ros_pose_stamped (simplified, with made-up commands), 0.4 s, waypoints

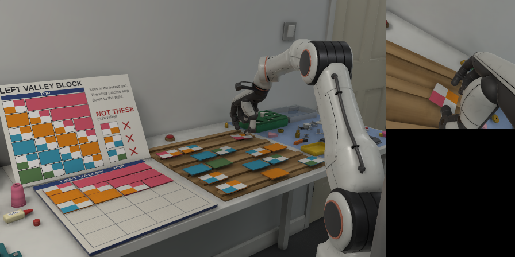R 735 -358 35, -2 -1 -100, 96 -28 -1, 34, tips 22 28 161, 22 105 162, 9 62 105, -14 57 94, -30 55 85. Base. Camera -243 666 479, 75 -60 -30, -62 -78 2
pose: {position: {x: 0.7348, y: -0.3582, z: 0.0355}, orientation: {x: -0.799, y: -0.601, z: 0.009, w: 0.002}}
gripper: {position: 0.0338}
thumb: {thumb_x: 0.0221, thumb_y: 0.0282, thumb_z: 0.1612}
index: {index_x: 0.0219, index_y: 0.1048, index_z: 0.1623}
middle: {middle_x: 0.0090, middle_y: 0.0618, middle_z: 0.1052}
ring: {ring_x: -0.0140, ring_y: 0.0572, ring_z: 0.0939}
little: {little_x: -0.0303, little_y: 0.0554, little_z: 0.0850}
base: {forward: 0.0000, left: 0.0000, turn_left: 0.000}

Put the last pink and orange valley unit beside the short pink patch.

pose: {position: {x: 0.7340, y: -0.3601, z: 0.0145}, orientation: {x: -0.799, y: -0.601, z: 0.009, w: 0.003}}
gripper: {position: 0.0288}
thumb: {thumb_x: 0.0231, thumb_y: 0.0322, thumb_z: 0.1552}
index: {index_x: 0.0229, index_y: 0.1008, index_z: 0.1568}
middle: {middle_x: 0.0090, middle_y: 0.0618, middle_z: 0.1053}
little: {little_x: -0.0301, little_y: 0.0554, little_z: 0.0844}
base: {forward: 0.0000, left: 0.0001, turn_left: 0.000}
